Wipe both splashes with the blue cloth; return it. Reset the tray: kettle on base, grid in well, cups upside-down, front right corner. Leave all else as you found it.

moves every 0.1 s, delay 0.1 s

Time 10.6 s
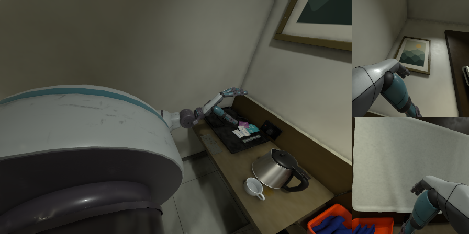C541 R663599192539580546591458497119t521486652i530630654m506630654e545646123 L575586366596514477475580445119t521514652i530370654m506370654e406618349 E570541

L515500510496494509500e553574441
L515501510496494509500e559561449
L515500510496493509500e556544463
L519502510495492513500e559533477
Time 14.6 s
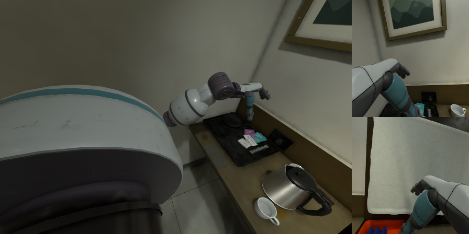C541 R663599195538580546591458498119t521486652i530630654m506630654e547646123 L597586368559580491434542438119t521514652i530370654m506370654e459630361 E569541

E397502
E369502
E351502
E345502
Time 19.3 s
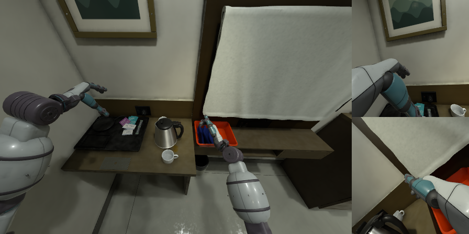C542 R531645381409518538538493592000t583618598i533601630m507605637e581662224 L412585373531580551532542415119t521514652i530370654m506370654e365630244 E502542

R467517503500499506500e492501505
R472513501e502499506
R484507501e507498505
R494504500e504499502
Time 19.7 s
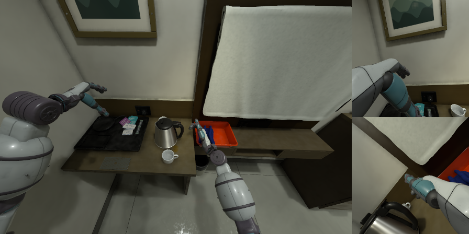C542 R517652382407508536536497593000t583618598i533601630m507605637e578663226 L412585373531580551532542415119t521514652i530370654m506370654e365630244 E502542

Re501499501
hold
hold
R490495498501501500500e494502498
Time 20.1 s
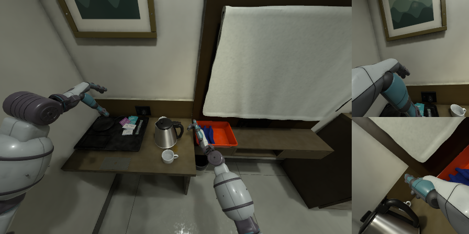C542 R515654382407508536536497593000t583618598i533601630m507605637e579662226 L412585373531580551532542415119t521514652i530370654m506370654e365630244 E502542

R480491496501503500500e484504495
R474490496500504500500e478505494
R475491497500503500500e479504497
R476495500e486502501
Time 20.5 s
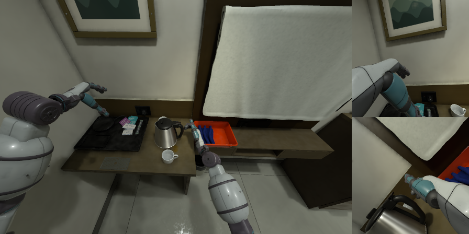C542 R508651381409508540540497592000t583618598i533601630m507605637e574663225 L412585373531580551532542415119t521514652i530370654m506370654e365630244 E502542

R477498501e490501504
R479500502e488501504
R480500501e483502502
R486499501e487502501
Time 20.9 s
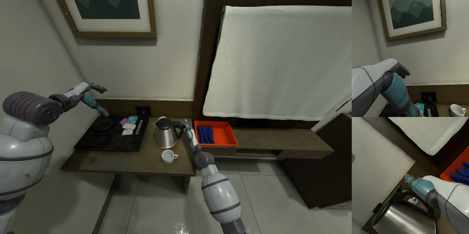C542 R499650381409508540540497592000t583618598i533601630m507605637e568664226 L412585373531580551532542415119t521514652i530370654m506370654e365630243 E502542

Re494501500
hold
hold
hold
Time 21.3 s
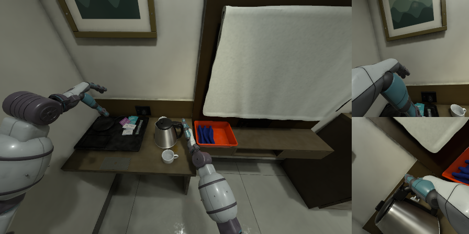C542 R496650381409508540540497592000t583618598i533601630m507605637e565665226 L412585373531580551532542415119t521514652i530370654m506370654e365630244 E502542

hold
R499500501i500494497m500493497 Lt500499500i500501500m500502500
R498500501i499484492m500482491 Lt500495501i500505501m500505500
R498500502i499484491m500483490 Lt500492501i500508501m500508500
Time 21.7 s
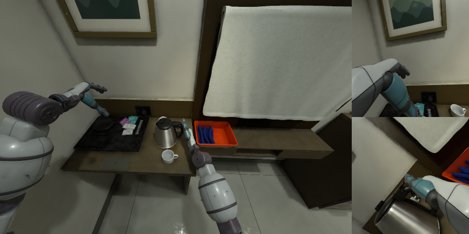C542 R496650382409508540540497592000t583618598i533597628m507601636e565665226 L412585373531580551532542415119t522513652i530372654m506371654e365630244 E502542

R498500502i499485490m500484489 Lt500490501i500510501m500510500
R498500502i500488489m500487488 Lt500490500i500510500m500511500
R498501502i500489488m500488487 Lt500490500i500510500m500511500
R498501502i500491488m500490487 Lt500489500i500510500m500511500
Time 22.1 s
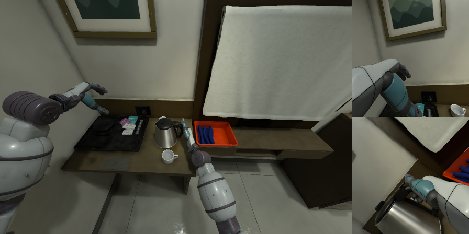C542 R495650382409508540540497592000t583618598i532577614m507579620e564665227 L412585373531580551532542415096t522500653i530385655m506383654e365630244 E502542

R498500502i500493488m500491486 Lt500489500i500510500m500511500
R498500501i500492487m501491486 Lt500489500i500511500m500511500
R498500502i500501503m500491485 Lt500489500i500511500m500511500
R498500502m500492485 Lt500490500i500511500m500511500
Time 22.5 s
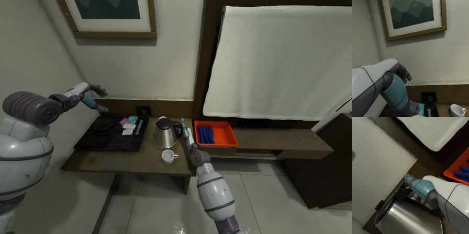C542 R495650383409508540540497592000t583618598i532567599m507567602e563665228 L412585373531580551532542415069t522487653i530398655m506397654e365630244 E502542

R497500502i500500499m500499499 Lt500490500i500510500m500511500
R497500502i500499498m500500499 Lt500491500i500511500m500511500
R496500501i500499498m500500499 Lt500491500i500506500m500505500
R496500502i500499497m500500498 Lt500498500i500504500m500504500
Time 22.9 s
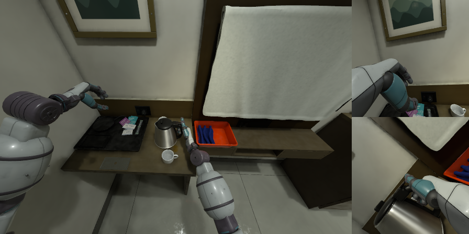C542 R494650384409508540540497592000t583618598i532568602m507563595e563665229 L412585373531580551532542415044t522475653i530411655m506411655e365630244 E502542

R496500502i500498496m500500497 Lt500497500
R496500502m500500497 Lt500499500i500503500m500501500
R496500502i500498496m500499496 Lt500491498i500507498m500503499
R496500502m500499496 Lt500498500i500500499m500501500
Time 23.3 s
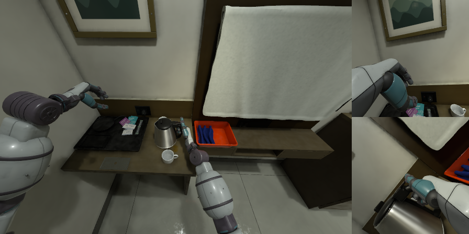C542 R493650384409508540540497591000t583618598i532566599m507563591e562665229 L412585373531580551532542415038t522472653i530414655m506413654e365630244 E502542

R496500503i500499496m500500496 Li500498500
R496500503i500499496m500500496
R496499503500501500500m500500496
R497496505500502506500i500499496
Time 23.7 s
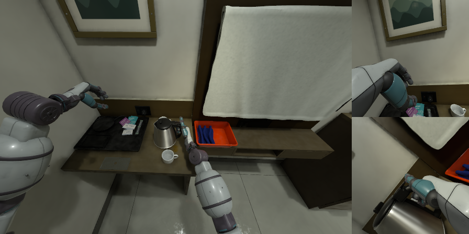C542 R492650385409507540540497591000t583618597i532564595m507562588e561665230 L412585373531580551532542415036t522470653i530414654m506414654e365630244 E502542

R499493508499503512500m500500496
R501490511499504515500i500499496
R501489512499505516500t499501500i500499496m500500497
R501488511499505516500t494503499i500499496m500500497
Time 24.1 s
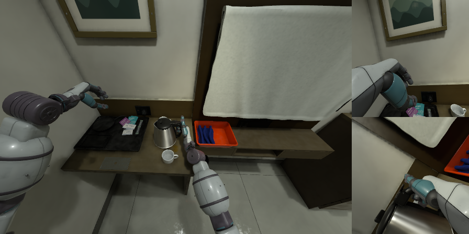C542 R492647389411493545545504589000t583617598i532561593m507561585e560664231 L412585373531580551532542415036t522470653i530414654m506414654e365630243 E502542

R500486510499504517500t492504499i500500496m500500497 L503501500500501500500
R500485510499504516500i501500496m500500497 L516508503500506502500
R500482511499503515500t494503499i501500496m500500497 L533516507501511504500
R500477509498500510500i501500496m500500497 L547523510501516505500
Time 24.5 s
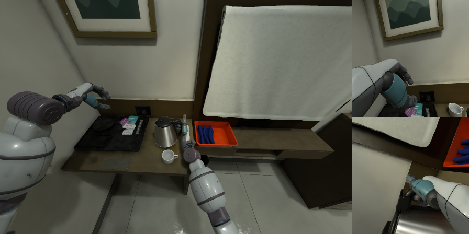C542 R493641393417473550547515587000t576621597i532557589m507561583e559664235 L416587374532581550527543414036t522470653i530414654m506414654e365630244 E502542

R500468508498496506500t496501499i500500496m500500497 L555526512501518506500
R500460505499494503500i500500496m500500497 L558527512501520506500
R504460501499493502500i500500496m500501497 L559528512501520506500
R516465491498493501500t499500500i501500495m500501497e511500500 L559528512501520506500
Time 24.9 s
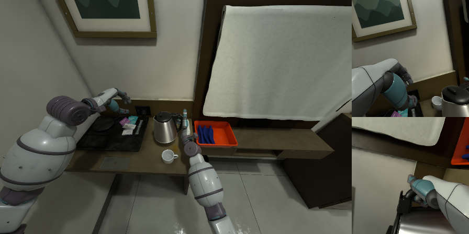C542 R493628396417468545541518589000t571623596i531554587m507561580e554664238 L438598378536583542501545411036t522470653i530414654m506414654e367630249 E502542

R530471482498494501500e541499494 L559528513502521506500
R543481473i501501495m500501497e559498484 L560528512502521506500
R548486468499498501500i501501495e561496476 L561527512501520506500
R548490466498498500500m500501497 L560527512501520506500
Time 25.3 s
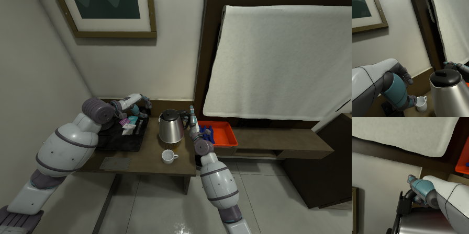C542 R505619388414469540536519591000t571623596i532553585m507560579e567663236 L461610383539586533472545415036t522470653i530414654m506414654e372629260 E502542

R548490467i500501495m500501497 L559527513501520506500e526501537
R549491468499498501500i500501495 L559528513501520506500e530500537
R549492469499497502500m500501497 L559528513501520506500e532499538
R547493472499497502500i501501495e573470477 L555524512501519506500e531497536
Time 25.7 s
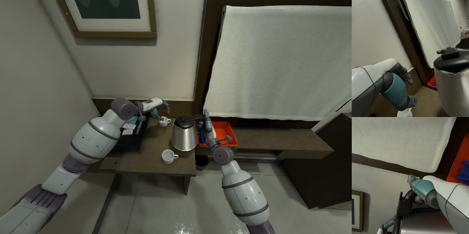C542 R524616375413470539534519592000t571623596i531551583m507560578e590660225 L485621388538590523446542427036t522470653i530414654m506414654e382630275 E502542

R543496475499497502500e557473476 L550523510501517505500
R541497475499497502500i501501495m501501497e527486469 L548522510501516505500
R545497473e497501460 L552524511501517506500
R548500469499498502500i501501495m500501497e484506455 L557527512501519506500
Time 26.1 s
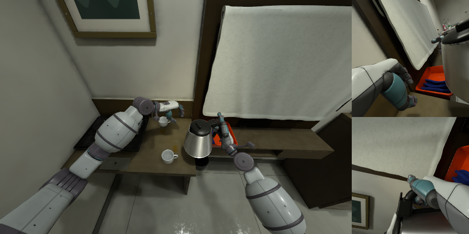C542 R541614364412469535531519593000t571623596i531550581m507559577e613649215 L506631393535592515427537443036t522470653i530414654m506414654e394628289 E502542

R551500468499498502500t503499501e491500459 L559526512502520506500
R552500468499498502500t506498501i501501495m500501497e497495462 L560526512502520506500
R551502468t509497502e501493464 L561528511501520507500
R549502468t509496502i501501495m500501497e503491466 L560528512501519507500
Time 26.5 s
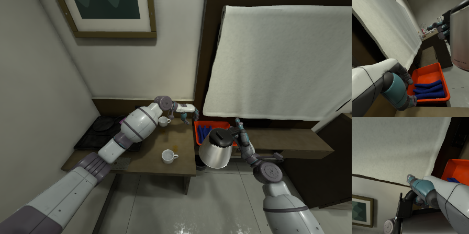C542 R562614351412467533529518594000t575621597i531549579m507558576e606651197 L529643398530595507411531467036t522470653i530414654m506414654e413625304 E502542

R548502468e504489467 L557529512501518507500
R548501467497500501500m500501497e505488468 L550530510501516506500
R548501467i501501495m501501497e506487469 L539533506501512504500
R544502469497500500500e507487473 L525536503501508503500
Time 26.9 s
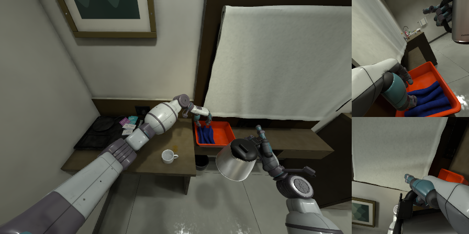C542 R581615338412467534529518594000t583618599i531548578m507557576e604649184 L551655402522597501403522490036t522470653i530414654m506414654e439617316 E502542

R537499474m500502497e508487479 L513533502
R525498482m500502496e508490485 L506525501501501500500
R512498492e508493492 L501515499
Re508495496
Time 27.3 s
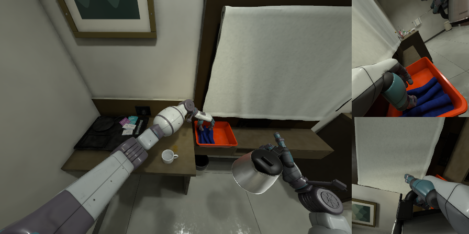C542 R595616329411468534529517594000t583618599i531547576m507556574e604646176 L557668403521598500402521496036t522470653i530414654m506414654e452616317 E502542

L499498501
Rm500502496
hold
R500499500496500501500
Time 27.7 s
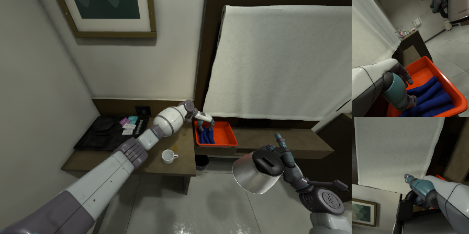C542 R595616329412467533529517594000t583618599i531547576m507556574e605646176 L557668403521598500402521496036t522470653i530414654m506414654e452616317 E502542

hold
R499498500496500501500 L499498499
hold
hold
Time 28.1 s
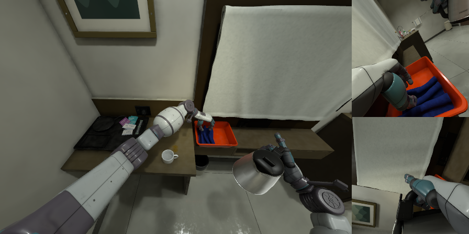C542 R595616329412467534529519594000t583618599i531546576m507556574e605645175 L556667403521598501402521496036t522470653i530414654m506414654e452616317 E502542

hold
R499498500496500501500 L501514500
L503527500
L504535499
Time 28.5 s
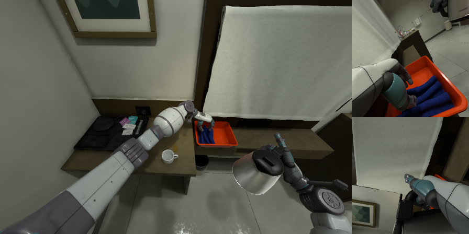C542 R595616329412467534529520594000t583618599i531546576m507556574e606645175 L557671403521598501402521496036t522470653i530414654m506414654e452617317 E502542

L505529500501500501500
R500497499 L503526499
L502522499
L501520499
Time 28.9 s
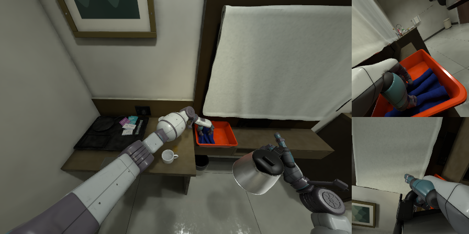C542 R595616329412467534529520594000t583618599i531546576m507556574e606645175 L558683403520598501402520496036t522470653i530414654m506414654e458618315 E502542

L501517499e507498500
L502511499e503497502
L500510499
L500510499
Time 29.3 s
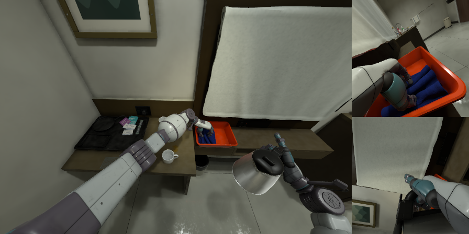C542 R595616330412467534529520594000t583618599i531546576m507556574e606645176 L559687404520598501402520496033t521468653i530414654m506414654e461617316 E502542

Lt500504501
hold
Lt500500501i500503500m500503500
Lt500498501i500505500m500505500
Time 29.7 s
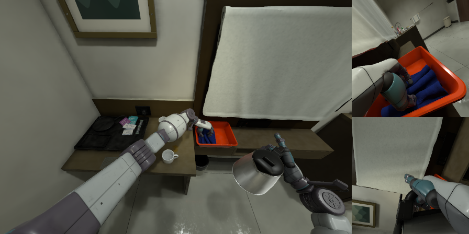C542 R595616329412467534529520594000t583618599i531546576m507556574e606645176 L559686404519598501402519496033t521468652i530414654m506414654e461617316 E502542

Lm500505500
Lt500499501i500505500m500505500
Lt500500501i500505500m500505500
Lt500500501i500505500m500505500
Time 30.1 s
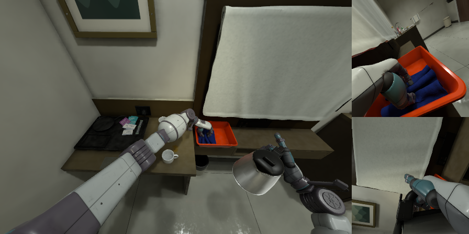C542 R595616329412467534529520594000t583618599i531546576m507556574e606645175 L559687404519598501402519496020t521461652i530420655m506420655e461617316 E502542

Lt501500501i500505500m500505500
Lt501500501i500505500m500505500
Lt501500501i500505500m500505500
Lt500500501i500505500m500505500
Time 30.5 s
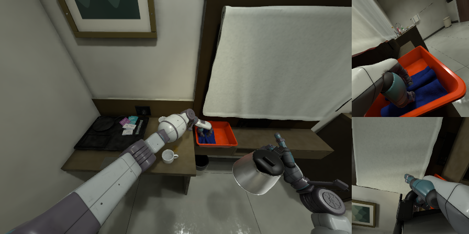C542 R595616329412467534529520594000t583618599i531546576m507556574e606645175 L559687404519598501402519496010t521457652i530426655m506427655e461617316 E502542

Li500505500m500505500
Lt500500502i500505500m500505500
Li500506500m500505500
Lt500500502i500506500m500506500
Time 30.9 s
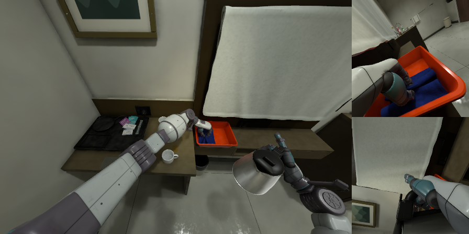C542 R595616329412467534529520594000t583618599i531546576m507556574e606645175 L559687404520598501402520496000t521453652i530432655m506433655e461617316 E502542

Lt500498501i500507499m500506500
Lt500496500i500507498m500505499
Lt501495498i500509497
Lt502484494i499516494m500507496
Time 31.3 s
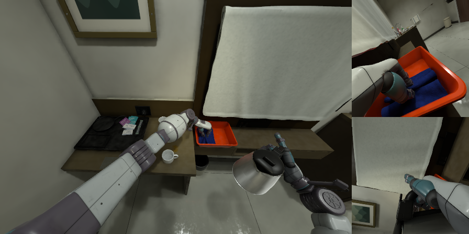C542 R595616329412467534529520594000t583618599i531546576m507556574e606645176 L559687404520598502402520496000t521453654i530433656m506436656e461617316 E502542

Lt503474490i498522491m501511494
Lt504471488i498524490m501511494
L499498498
L500483496i494520491
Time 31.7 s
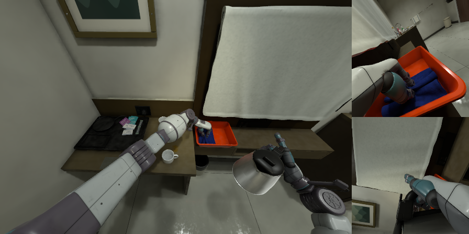C542 R595616329412467534529520594000t583618599i531546576m507556574e606645175 L559687404520598501402520496000t521452653i534437655m506437655e461617316 E502542

L500466495
L499453494500500499500
L496452492i500522490
L493453493500500499500e475495504
